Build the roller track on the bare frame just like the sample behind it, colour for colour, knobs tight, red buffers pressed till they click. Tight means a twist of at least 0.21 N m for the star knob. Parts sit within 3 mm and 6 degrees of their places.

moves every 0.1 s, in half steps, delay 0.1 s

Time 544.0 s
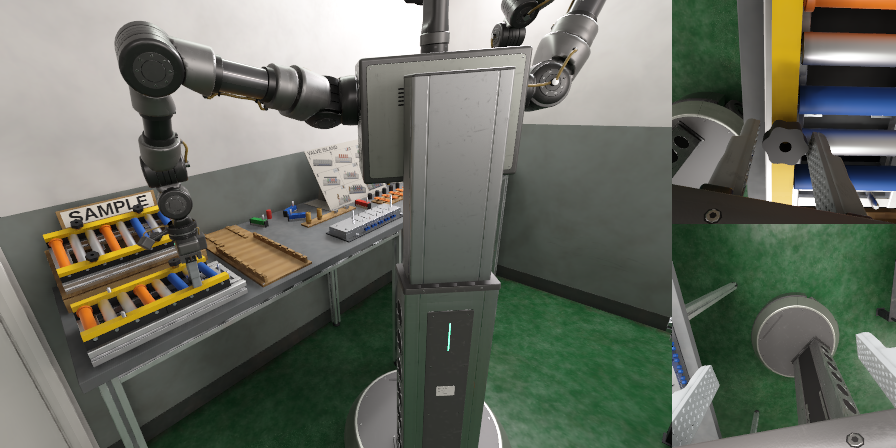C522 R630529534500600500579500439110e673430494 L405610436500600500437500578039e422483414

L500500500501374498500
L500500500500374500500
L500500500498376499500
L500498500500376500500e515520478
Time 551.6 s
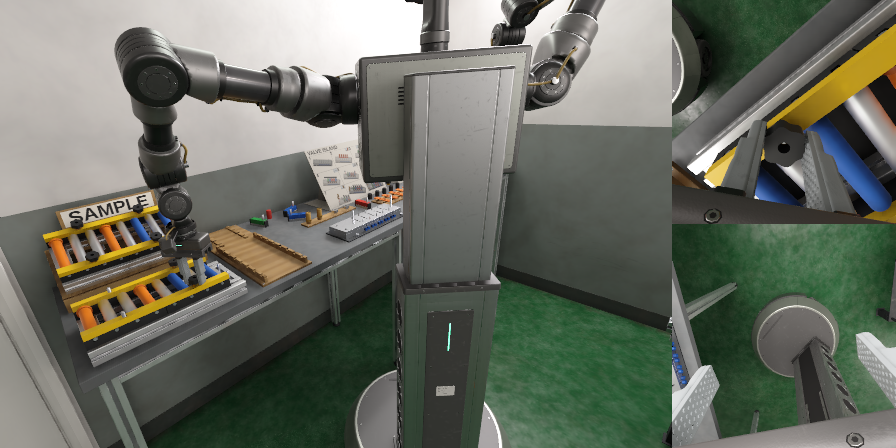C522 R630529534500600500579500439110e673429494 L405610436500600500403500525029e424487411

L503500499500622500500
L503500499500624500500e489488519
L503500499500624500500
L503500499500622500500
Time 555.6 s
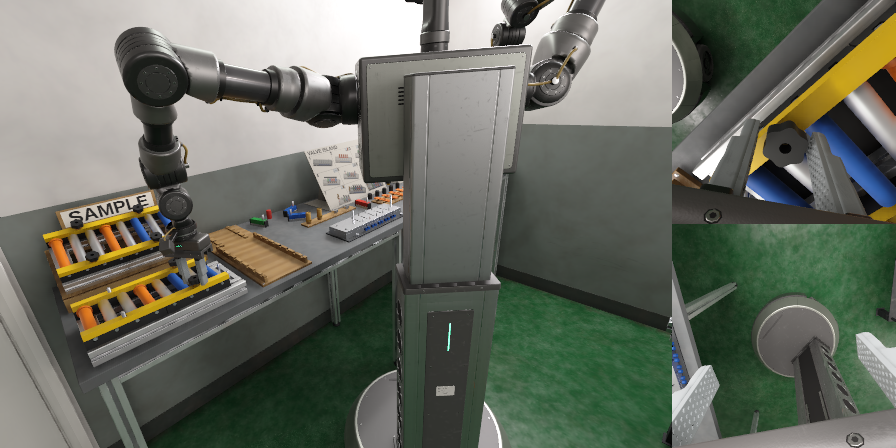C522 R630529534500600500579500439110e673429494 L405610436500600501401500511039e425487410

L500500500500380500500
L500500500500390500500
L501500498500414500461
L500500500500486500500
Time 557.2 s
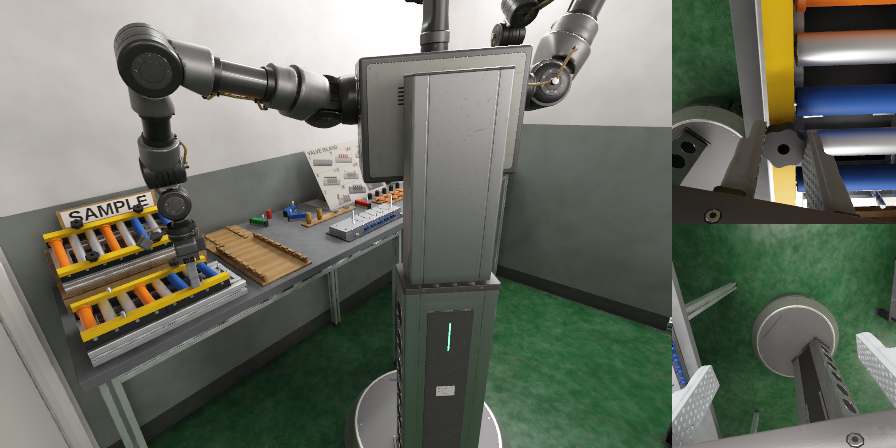C522 R629529534500600500579500439110e673429494 L405610436500600500461500592029e421483417

L504500501500620500500
L504500501500620500500
L503500499500620500500
L504500498500620500500e489492524
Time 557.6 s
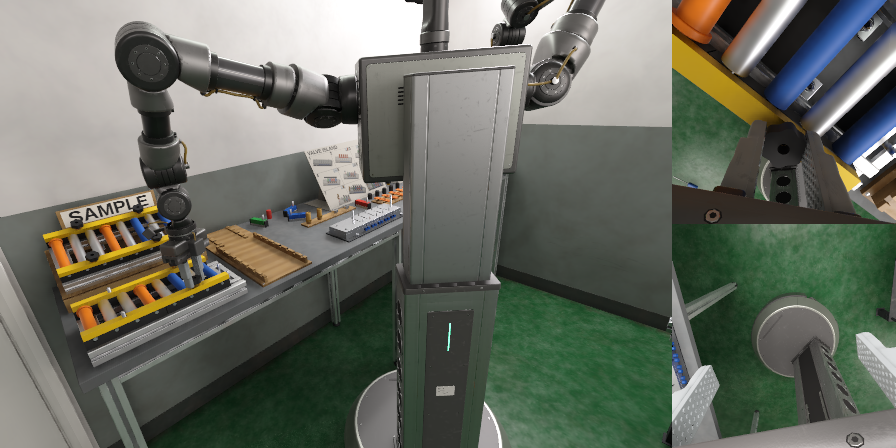C522 R630529534500600500579500439110e673429494 L405610436500600500541500591029e418481422

L504500498500620500500
L504500498500618500500
L502500497500620500500e489496524
L502500497500620500500
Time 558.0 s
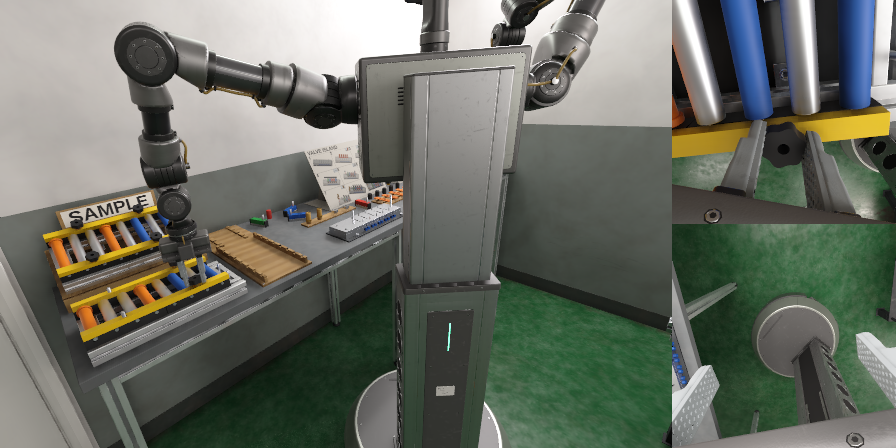C522 R630529534500600500579500439110e673429494 L405610436500600500595500531029e415479427

L501500498500616500500
L501500498500594500500
L501500498500566500500
L499500497500536500500
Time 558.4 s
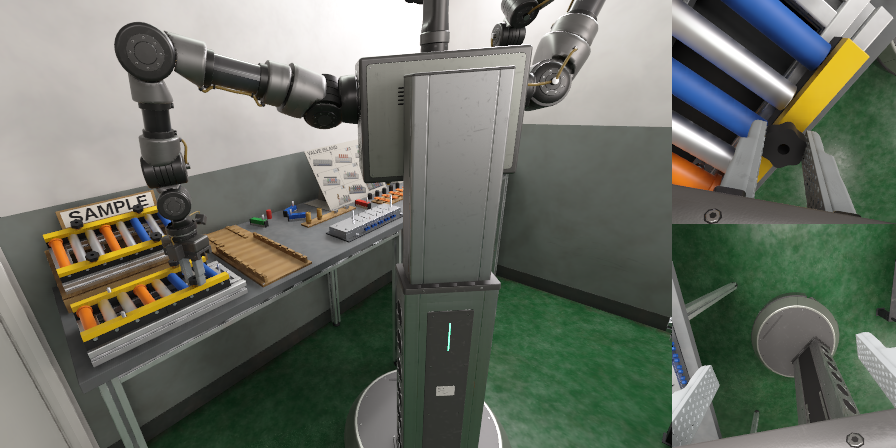C522 R630529534500600500579500439110e673429494 L405610436500600500590500457029e413478433

hold
hold
hold
L499500497500502500510
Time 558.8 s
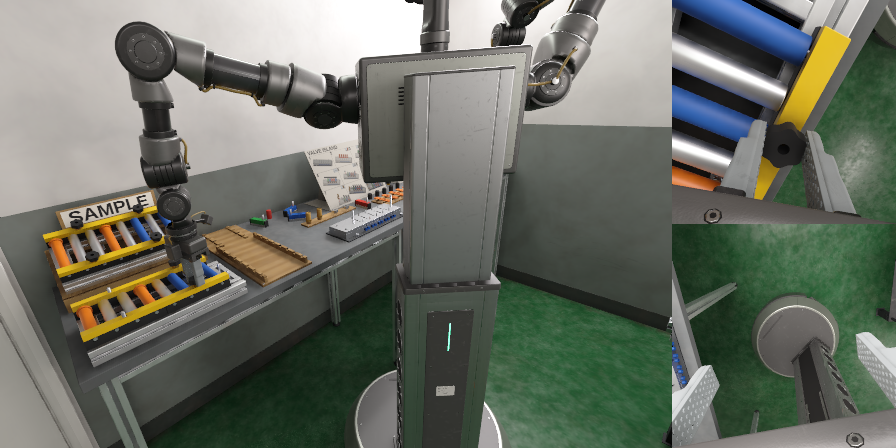C522 R630529534500600500579500439110e673429494 L405610436500600500583500444029e412478434

hold
hold
hold
L502488501
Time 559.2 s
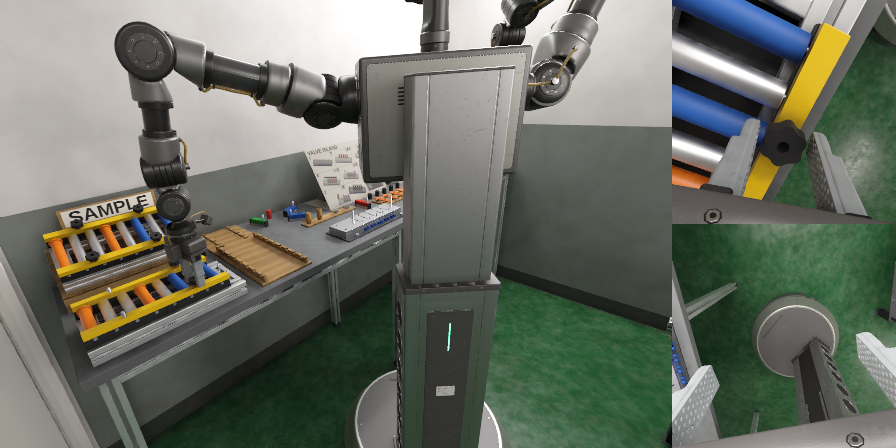C522 R630529534500600500579500439110e673429494 L405610436500600500583500444039e412478434

L502470501e516472491
L513460521500492500500
L532464556500476500500
L551482588500462500500
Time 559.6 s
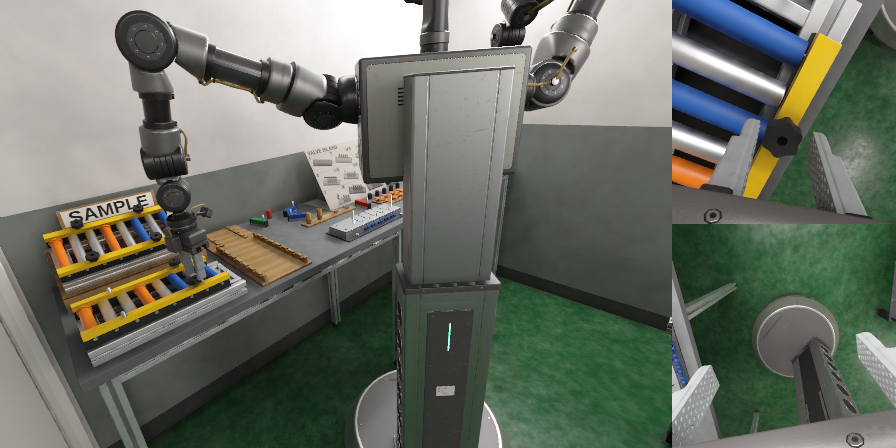C522 R629529534500600500579500439110e673430494 L407605439500600500585500447039e415474433

L562502605500454500500
L566516613500452500500
L565518614500450500500
L567516615500448500500
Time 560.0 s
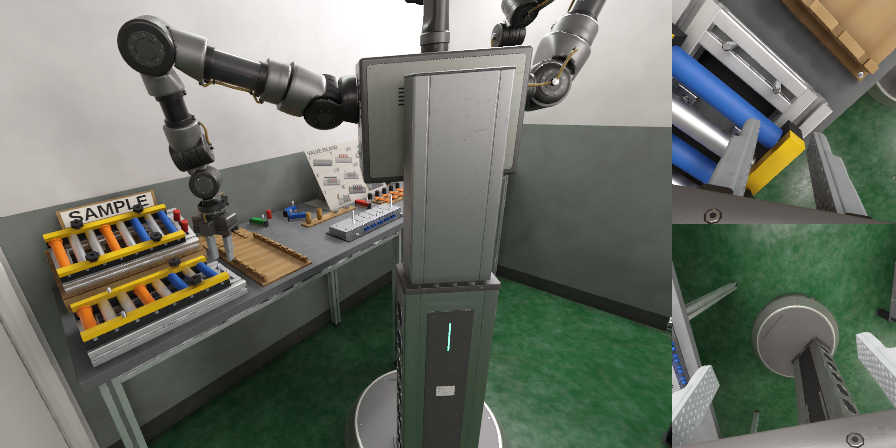C522 R630529534500600500579500439110e673430494 L419605460500600500597500475039e411474440

L566512613500448500500e462562566
L569510615500450500500
L568508614500450500500
L566508613500450500500
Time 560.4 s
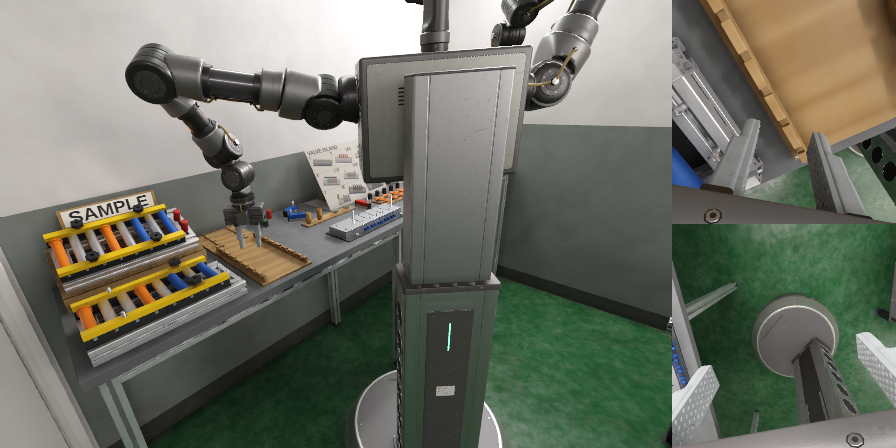C522 R630529534500600500579500439110e673429494 L432607482500600500600500510039e404487454

L565506614500448500500
L567504615500448500500
L567502615500448500500
L563500610500450500500
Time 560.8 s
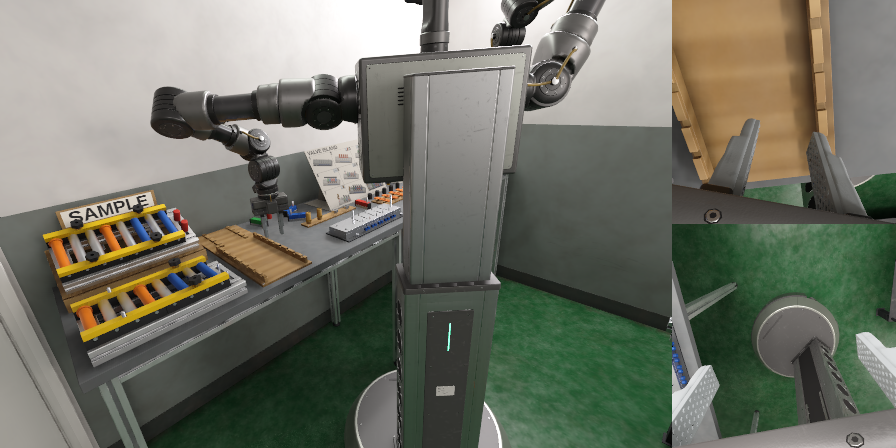C522 R629529534500600500579500439110e673429494 L446609505501600500590499543039e400508473

L561500602499452502500e531588622
L560500596499456502500e538546630
L564500602499454502500e546518638
L569500605499452502500e553504635
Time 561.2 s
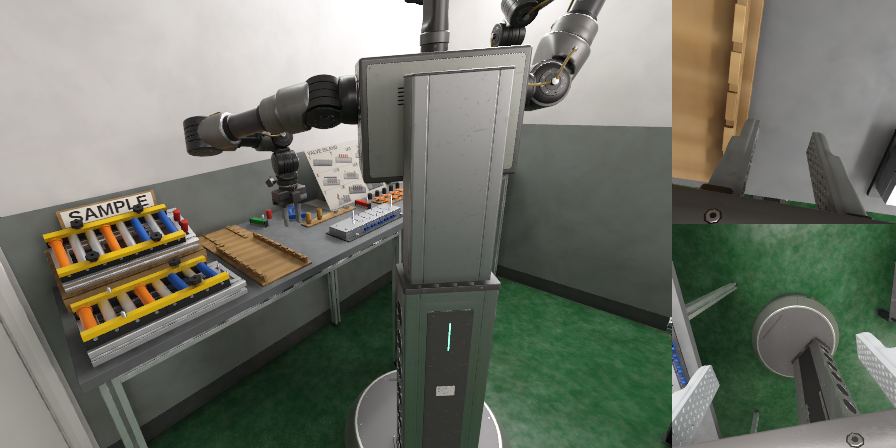C522 R629529534500600500579500439110e673429494 L458609526501600500572500570039e405526497

L572498607500450500500e564484633
L575498607500450500500e572468629
L577498608500448500500e581456623
L579500604500450500500e591450615
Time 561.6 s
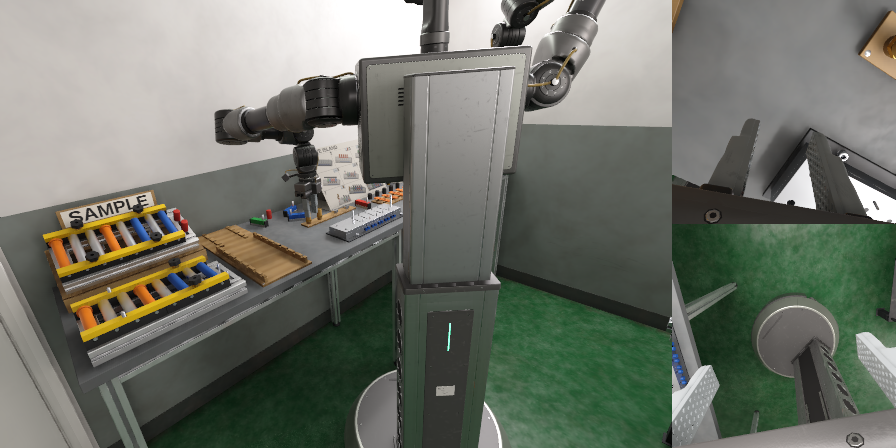C522 R630529534500600500579500439110e673430494 L473609548500600500543500590039e417524524

L579498604502450501500e593452602
L579498604502450501500e593468587
Re501502498 L580498603501450498500
L583500602501450498500
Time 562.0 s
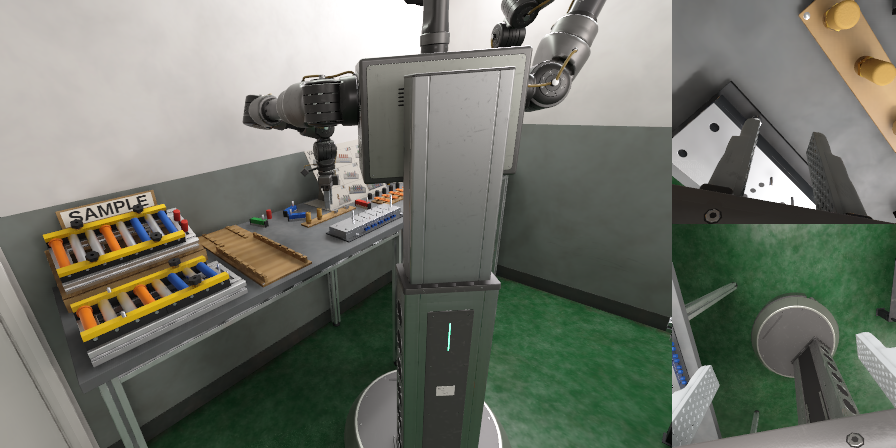C522 R630529534500600500579500439110e673430494 L488609569500600500510500600039e436515545

L583498602501450498500e607490563
L581502601500450500500e613494558
L578498602502452501500
L577500596502454501500
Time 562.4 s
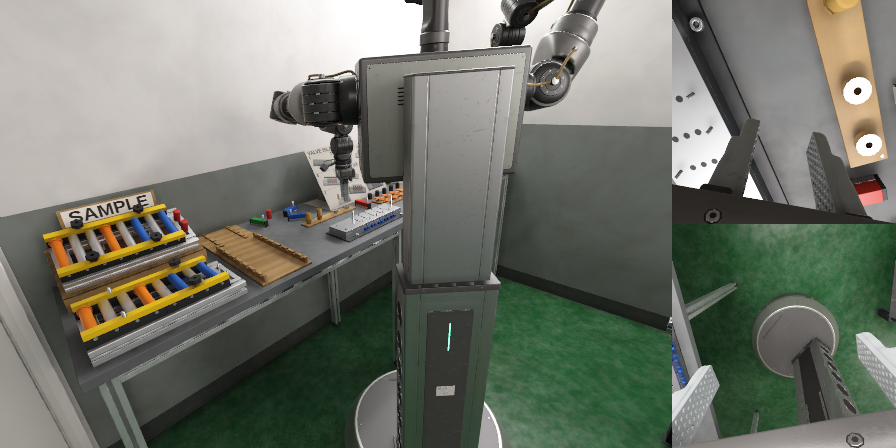C522 R630529534500600500579500439110e673429494 L505608590500600499475501597039e457514558

L568500585503460499500
L555500569501466498500
L542502555501474498500
L534504542500480500500
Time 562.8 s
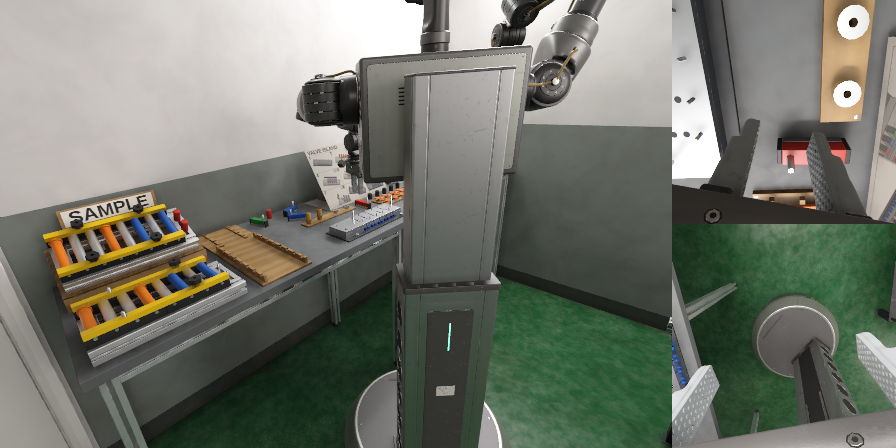C522 R630529534500600500579500439110e673429494 L518608606500600500450501586039e478516564

L523510530502486501500
L514514519502492501500
L503512507
hold
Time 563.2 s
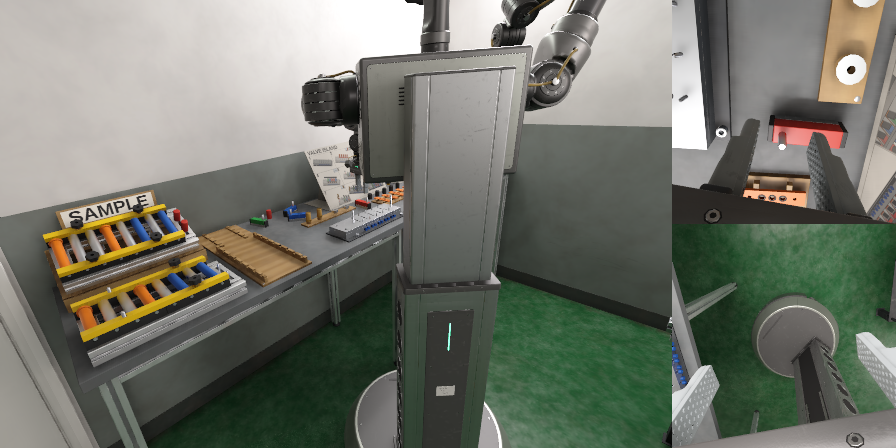C522 R630529534500600500579500439110e673429494 L522610612500600500442500582039e490519565

hold
L500500500
L500500500500498500500
hold
